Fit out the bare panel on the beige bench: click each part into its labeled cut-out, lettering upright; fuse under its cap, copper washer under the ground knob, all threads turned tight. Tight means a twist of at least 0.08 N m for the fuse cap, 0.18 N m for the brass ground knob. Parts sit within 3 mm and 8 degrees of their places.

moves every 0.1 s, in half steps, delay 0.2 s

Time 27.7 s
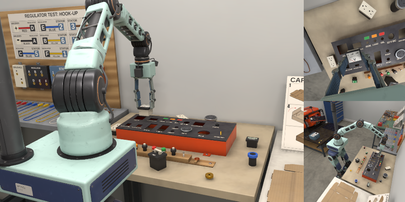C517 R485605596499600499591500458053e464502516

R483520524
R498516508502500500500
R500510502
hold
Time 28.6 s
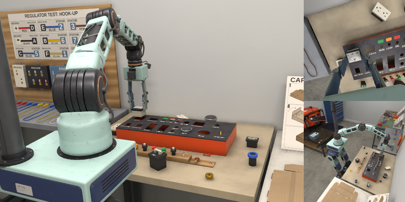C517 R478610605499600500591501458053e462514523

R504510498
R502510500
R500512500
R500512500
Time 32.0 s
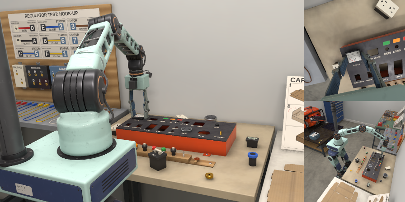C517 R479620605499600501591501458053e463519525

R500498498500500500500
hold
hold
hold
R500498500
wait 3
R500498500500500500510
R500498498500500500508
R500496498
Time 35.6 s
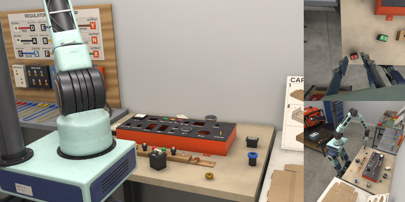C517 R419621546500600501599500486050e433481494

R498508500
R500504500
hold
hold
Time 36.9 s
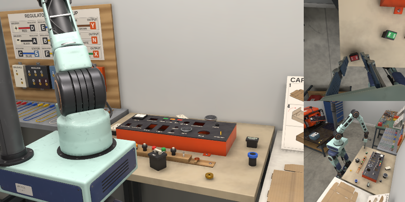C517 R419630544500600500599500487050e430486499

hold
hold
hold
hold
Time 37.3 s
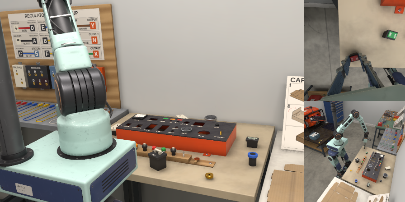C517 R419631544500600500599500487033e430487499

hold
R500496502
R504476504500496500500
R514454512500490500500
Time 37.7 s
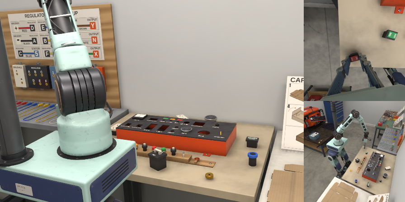C517 R419631544500600500599500487032e430487499

R539442533500472500500
R565442555500452500500e556482501
R583456570498440500500e566496517
R588472576500434500500e569510530
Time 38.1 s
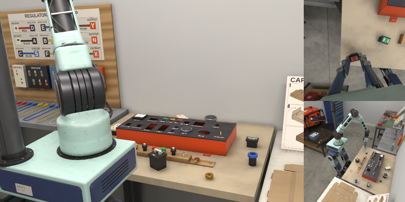C517 R422622547500600501600500497032e435483497

R592482578500430500500e569518534
R592484578500430500500
R592482578500430500500
R590484578502430500500
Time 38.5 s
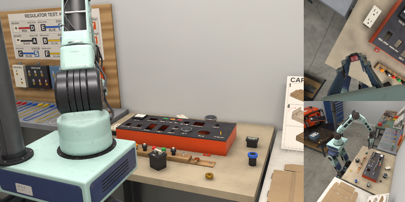C517 R441615563500600500589500545032e450484502

R579486568502440500500
R565490555502450500500
R543498537502466500500
R524506521500482498500
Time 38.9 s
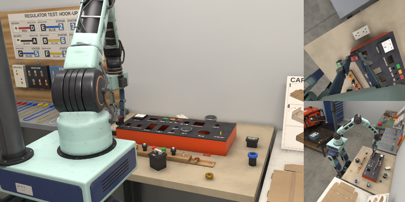C517 R461611580499600500557501582032e465491508

R508508508500492498500
R500510502
hold
hold
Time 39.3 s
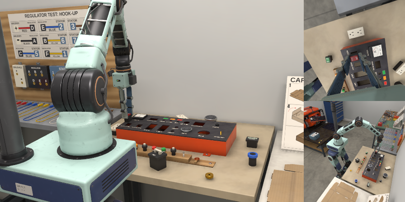C517 R467612585500600500542500591032e469495511

hold
R500500500
R500504498
R500508498
R500512498
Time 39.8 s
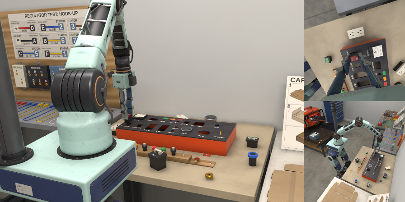C517 R467613585500600500542500591032e469496512

R500512500
R500512500
R500510500
R500510500
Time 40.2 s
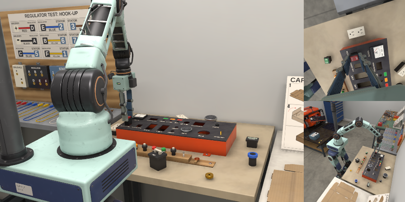C517 R467614585500600500542500591032e469496512

R500512500
R500512500
R500512498
R500510498
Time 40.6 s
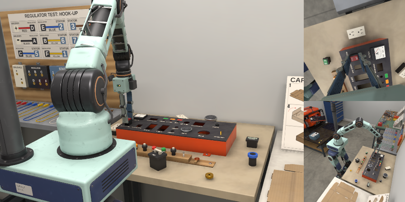C517 R467617585500600500542500591032e469498513

R500510500
R500510500
R500512500
R500514500
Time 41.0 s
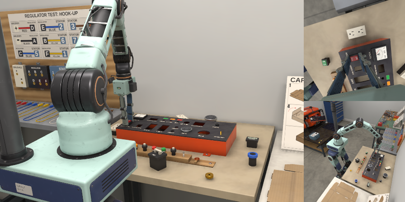C517 R467619585500600500542500591032e469499514

R500520500
R500524500
R500528500
R500534500
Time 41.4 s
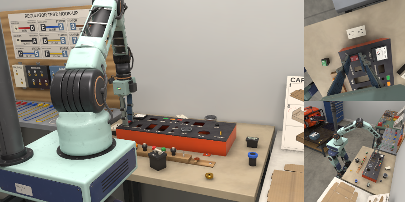C517 R467620585500600501542500591032e469499514

R500504504
R500504502
hold
hold
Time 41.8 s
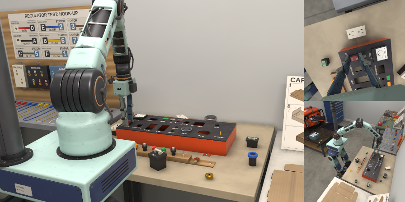C517 R467620585500600501542499591032e469499514

hold
hold
R500500500
R500496500
hold
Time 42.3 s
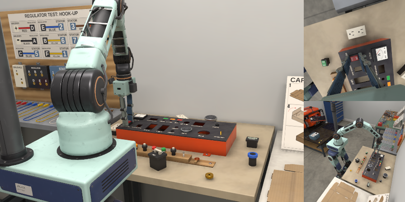C517 R467620585500600501542500591032e469499514

hold
R500496500500500500510
R500496500500500500508
hold
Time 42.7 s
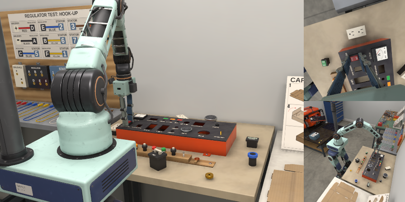C517 R467620585500600501542500591033e469499514

R500502500
hold
R500502500
R500500500
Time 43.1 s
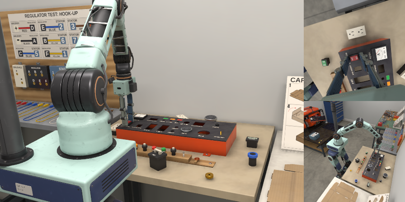C517 R467619585500600501542500591041e469498514

R500496500
R498482502
R494464506
R475472523500502500540
R447504551500502500540
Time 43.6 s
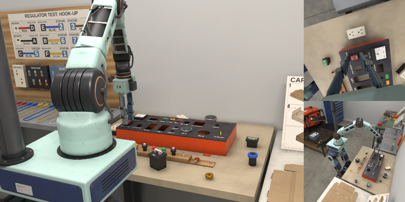C517 R467617585500600501542500591041e469498513

R433532565500502500540
R439538559500504500539
R457532541
R475526523
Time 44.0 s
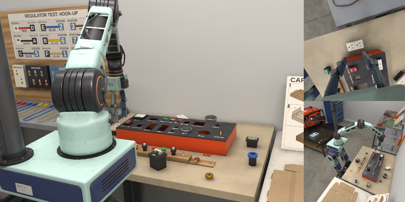C517 R456618596499600500543500590069e464505518

R490518512
R496510504
R500506500
hold
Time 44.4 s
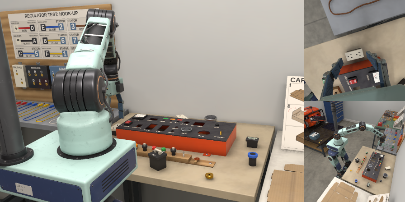C517 R451623601499600500544500590088e460514523

hold
hold
R500514502
R500528502
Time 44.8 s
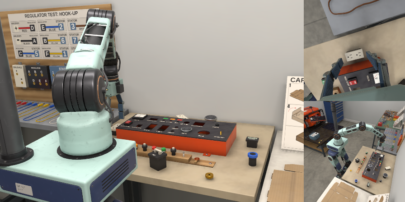C517 R451624601499600501544500590088e460514523

R500530500
R500520500
R500512500
R500508500500500500471
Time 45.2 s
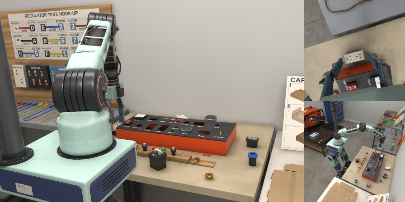C517 R451629601499600501544500590088e460517524

R498504500
hold
R500500500
hold
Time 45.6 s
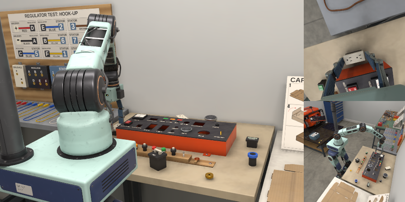C517 R451630601499600501544500590080e460518524

hold
hold
hold
R500496500
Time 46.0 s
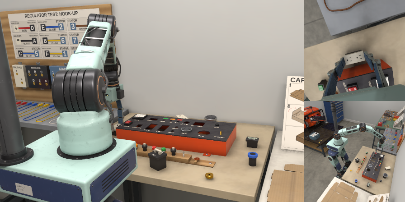C517 R451630601499600501544500590071e460518524

R502478500
R504452498
R514424490
R526406483
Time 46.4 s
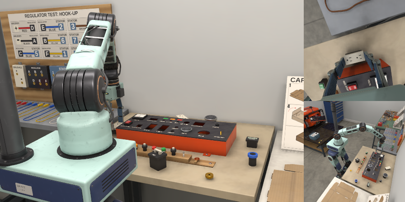C517 R451628601499600501544500590071e460517524

R551412469
R573432456498498500500
R589466446
R597490440
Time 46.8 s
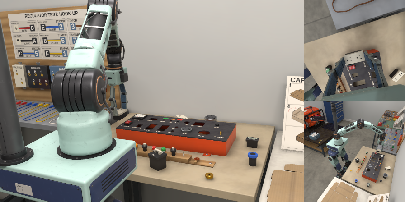C517 R457611597499600501544499590071e464503517

R599506438498498500500
R595512442
R583514450
R565514459500498500500
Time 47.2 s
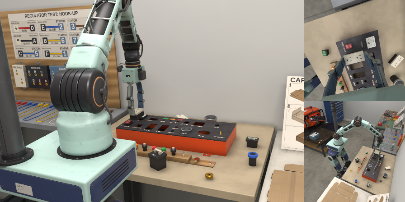C517 R480607582499600501543500590071e474493508

R541512475
R520514486
R508512496
R502508498
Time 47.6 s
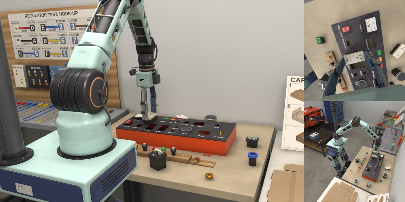C517 R491610575499600501542500591071e482490503

R500504500
hold
hold
hold
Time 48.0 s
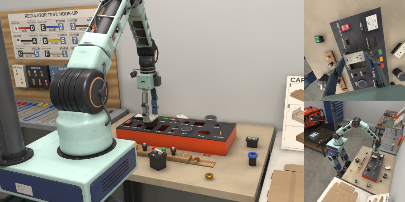C517 R492612574499600501542500591071e483491504

R500502500
R498506500
R498510498
R498510498
R500510500
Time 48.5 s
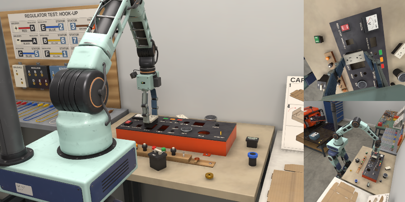C517 R492613574499600501542500591071e483491504

R500512500
R500512500
R500512500
R500512500
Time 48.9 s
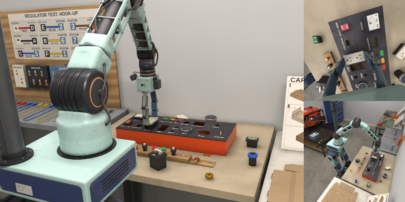C517 R492615574499600501542500591071e483492505

R500512500
R500510500
R500510500
R500512498
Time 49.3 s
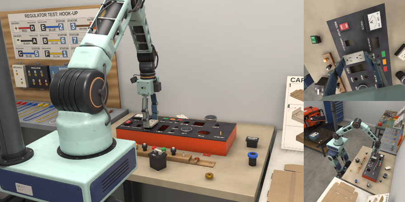C517 R492618574499600501542500591071e483494506

R500512498
R500512500
R500512500
R500518500
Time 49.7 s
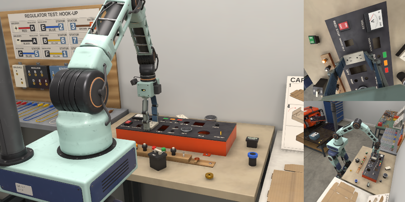C517 R492620574499600501542499591071e483495507

R500522498
R500526498
R500530498
R500536498
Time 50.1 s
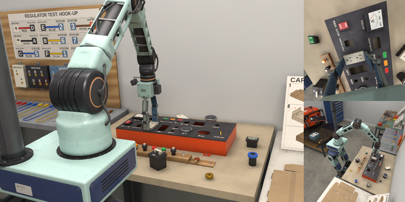C517 R492620574499600501542499591071e483495507

R500502502
hold
R500502500
hold
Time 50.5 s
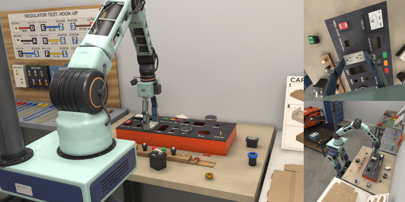C517 R492620574499600501542499591071e483495507

hold
hold
R500500498
R500496498
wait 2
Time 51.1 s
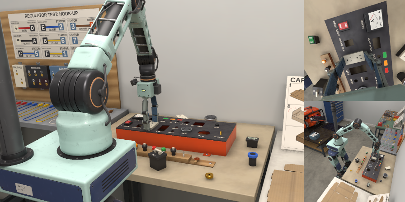C517 R492620574499600501542499591071e483495507

R500498500
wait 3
R500498498500500500510
R500498498500500500508
hold
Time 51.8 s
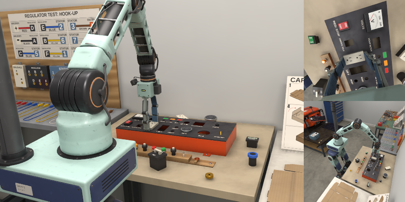C517 R492620574499600501542499591071e483495507

hold
hold
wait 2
R500496500
R500484500
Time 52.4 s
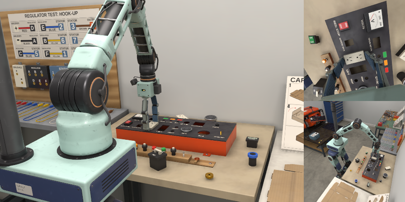C517 R492620574499600501542499591079e483495507

R500464500
R484460492500504500463
R449478471500508500500
R417502452500512500500
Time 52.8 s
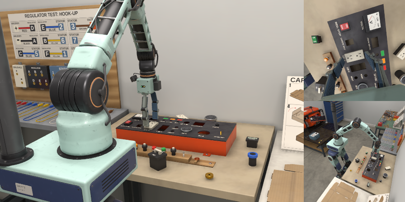C517 R492615574499600501542499591079e483493505

R403514444498516500500
R401520442498516500500
R403522442500516500500
R409520446500514500500
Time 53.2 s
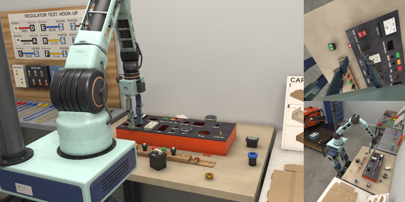C517 R474616564499600501551500586041e474485501

R425518454498512500500
R443516465498508502500
R466516479500506502500
R486514492
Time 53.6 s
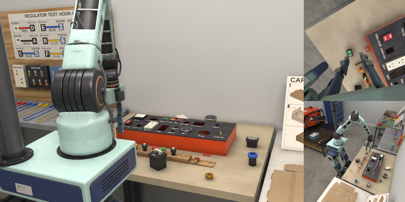C517 R456620553500600500560500580042e463481499

R496512498
R500508500
R500504500
hold
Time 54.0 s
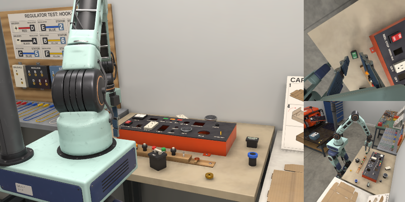C517 R453623551499600501561500579042e461482500

hold
R500518500500498500500
R502534500
R502536500
R502526500
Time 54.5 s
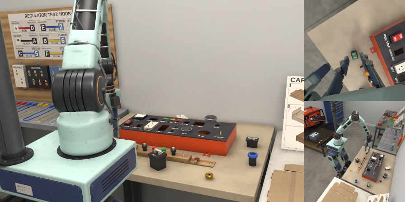C517 R453623551499600501561500579042e461483501

R500516500
R500510500500500500471
hold
hold
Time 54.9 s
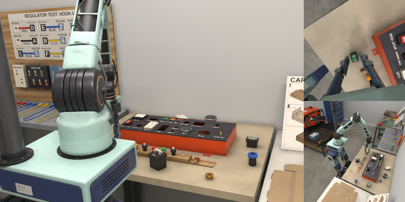C517 R453630551499600501560500580042e461487505

hold
hold
hold
hold
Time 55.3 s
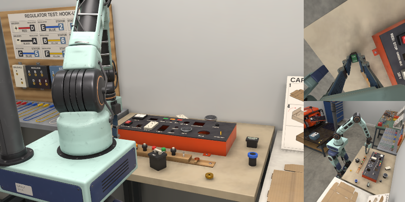C517 R453631551499600500560500580025e461487505

hold
R500496500
R502476502500502500500
R506450506500508500500
